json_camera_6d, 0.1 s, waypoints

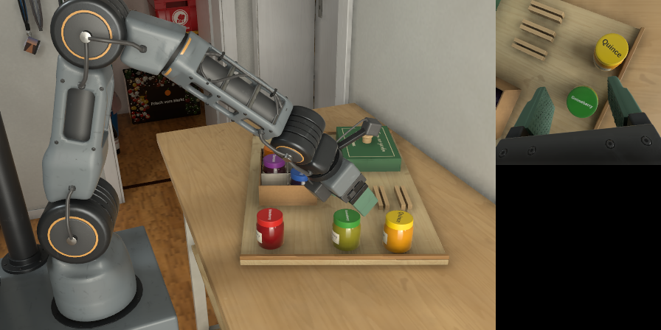R 185 52 960, 57 53 63, 51 38 -77, 70. Camera 613, -4 -89 -46
{"arm": {"position": [0.185, 0.052, 0.960], "rotation": [0.649, -0.759, 0.047, 0.505, 0.384, -0.773], "gripper": 0.070}}

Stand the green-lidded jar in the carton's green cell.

{"arm": {"position": [0.185, 0.066, 0.967], "rotation": [0.645, -0.762, 0.056, 0.513, 0.378, -0.771], "gripper": 0.070}}
